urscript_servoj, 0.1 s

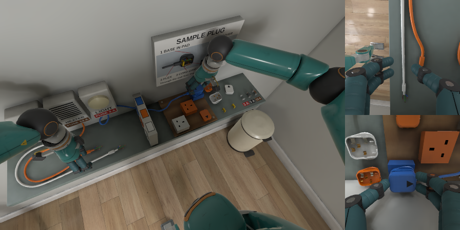R joints 82 50 -69 81 80 -80 -49, 577 -189 73, 17 3 -98, -11 99 1, 43, tips 0 -30 145, 12 30 146, -12 30 146. L joints 110 69 -121 101 -69 59 44, 438 296 51, -9 -1 -100, 99 6 -9, 30, tips 0 24 146, 12 -23 147, -12 -23 147. Torso joints 483. Base. Camera 212 94 633, 43 -21 -88, -35 -93 5
servoj([1.4314, 0.8761, -1.2005, 1.4059, 1.3977, -1.3885, -0.8527]) # right
rq_move(168) # right
set_thumb([0.000, -0.030, 0.145]) # right
set_index([0.012, 0.030, 0.146]) # right
set_middle([-0.012, 0.030, 0.146]) # right
servoj([1.9193, 1.2040, -2.1199, 1.7648, -1.1969, 1.0213, 0.7600]) # left
rq_move(195) # left
set_thumb([0.000, 0.024, 0.146]) # left
set_index([0.012, -0.023, 0.147]) # left
set_middle([-0.012, -0.023, 0.147]) # left
set_torso([0.483])
set_base([0.000, 0.000, 0.0000])

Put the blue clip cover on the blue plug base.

servoj([1.4267, 0.8674, -1.2029, 1.3898, 1.3922, -1.3807, -0.8604]) # right
rq_move(198) # right
set_thumb([0.000, -0.016, 0.142]) # right
set_index([0.012, 0.019, 0.144]) # right
set_middle([-0.012, 0.017, 0.143]) # right
rq_move(194) # left
